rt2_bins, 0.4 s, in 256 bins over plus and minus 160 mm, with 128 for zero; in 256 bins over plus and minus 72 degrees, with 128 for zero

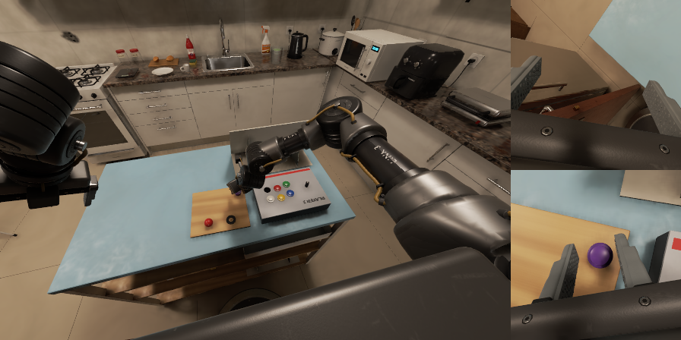R 578 -34 77, 51 23 -83, 41 -91 1, 40. L 382 353 382, 5 62 -78, 41 -73 -55, 110. Base. Camera 127 -18 682, 64 -14 -75, -22 -98 0

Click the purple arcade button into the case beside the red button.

0 128 127 122 128 128 128 162 128 128 128 128 128 128 0 128 128 128
